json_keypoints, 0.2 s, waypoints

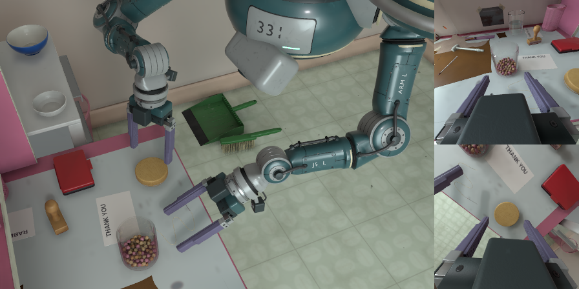R 248 -225 83, 13 -2 -99, -15 -99 0, 80. L 396 -96 59, 57 -65 -50, -75 -66 0, 80. Camera 863 155 869, -64 -23 -73, -36 93 2
{"right": {"points": [233.2, -221.7, 202.5, 256.1, -175.2, 83.3, 240.9, -274.0, 83.7]}, "left": {"points": [327.3, -18.4, 119.5, 358.5, -129.5, 59.5, 433.5, -63.3, 59.4]}}

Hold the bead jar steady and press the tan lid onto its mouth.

{"right": {"points": [234.9, -223.0, 180.5, 257.8, -176.6, 61.2, 242.5, -275.4, 61.8]}, "left": {"points": [348.6, -40.2, 116.6, 379.8, -151.2, 56.5, 454.8, -85.0, 56.4]}}
